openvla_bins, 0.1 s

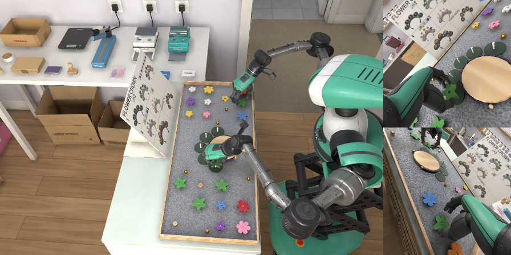R 240 -133 1599, 4 65 76, -87 39 -29, 46, tips 15 16 125, 24 77 126, 6 77 125, -10 40 66, -21 39 60. L 97 138 1373, 5 65 76, 92 26 -29, 35, tips 15 -22 124, 24 -74 125, 6 -70 125, -10 -43 56, -22 -42 51. Base. Camera 1190, -5 -65 -76

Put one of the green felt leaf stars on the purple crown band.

128 128 128 128 128 128 122 128 128 128 128 128 128 128 128 128 128 128 128 128 128 128 128 129 129 128 128 128 51 128 128 128 128 128 128 128 128 128 128 128 128 128 128 128 128 128 128
